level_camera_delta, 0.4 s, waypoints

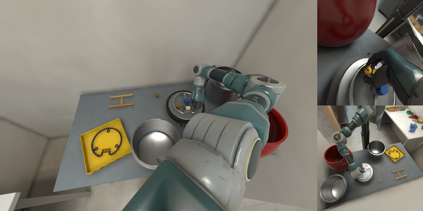R 246 632 432, 0 100 1, -6 1 -100, 26, tips 15 26 124, 24 68 126, 6 66 126, -10 40 66, -21 39 60. Base. Head -48 56. Camera 733, 0 83 56, 100 0 0

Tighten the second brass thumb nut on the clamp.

R500501500500527500480t500507499i499494499m500495499r500500499l500500499 E500500
